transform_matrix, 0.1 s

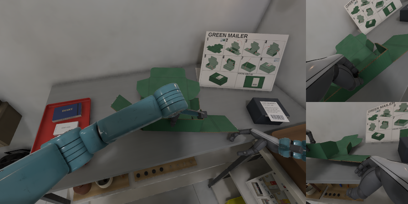R 397 -340 852, -12 78 -61, 99 7 -11, 50, tips 15 14 125, 21 79 125, 4 79 125. L 450 -74 942, -13 -7 -99, -99 3 13, 0, tips 15 -38 123, 20 -49 123, 7 -50 125. Base. Head 0 48. Camera 131 0 1410, 67 0 -74, 0 -100 0
right matrix: 0.043 0.992 -0.121 0.397 0.620 0.069 0.782 -0.340 0.784 -0.108 -0.612 0.852; gripper: 0.050; thumb: 0.015 0.014 0.125; index: 0.021 0.079 0.125; middle: 0.004 0.079 0.125
left matrix: -0.019 -0.991 -0.134 0.450 -0.997 0.029 -0.072 -0.074 0.075 0.133 -0.988 0.942; gripper: 0.000; thumb: 0.015 -0.038 0.123; index: 0.020 -0.049 0.123; middle: 0.007 -0.050 0.125
base: 0.000 0.000 0.000
head: 0.002 0.836

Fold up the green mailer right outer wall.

right matrix: 0.043 0.992 -0.120 0.398 0.620 0.068 0.781 -0.332 0.783 -0.108 -0.612 0.863; thumb: 0.015 0.015 0.125
left matrix: -0.035 -0.998 0.043 0.432 -0.995 0.031 -0.094 -0.071 0.093 -0.046 -0.995 0.917; thumb: 0.019 -0.069 0.108; index: 0.020 -0.033 0.115; middle: 0.005 -0.038 0.118
